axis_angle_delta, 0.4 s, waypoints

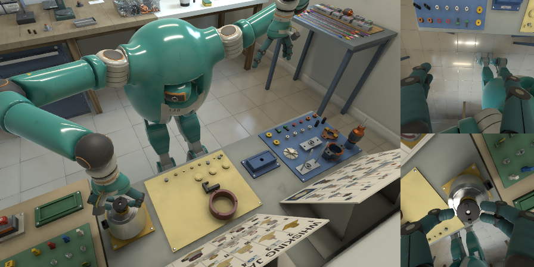R 487 -345 110, 0 -1 -100, -48 -88 1, 41, tips 0 -30 130, 12 29 131, -12 29 131. L 259 314 274, 0 0 -100, 0 -100 0, 126, tips 0 75 145, 12 -74 147, -12 -74 147. Base. Camera 849 -295 709, -61 32 -72, 46 89 1

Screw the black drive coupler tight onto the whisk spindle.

right position: -0.1 0.0 0.1; rotation: 0.01 0.01 1.00 52.2; gripper: 4.1; thumb: 0.0 0.0 -0.1; index: 0.0 0.0 0.0; middle: 0.0 0.0 0.0
left position: 0.0 0.0 0.0
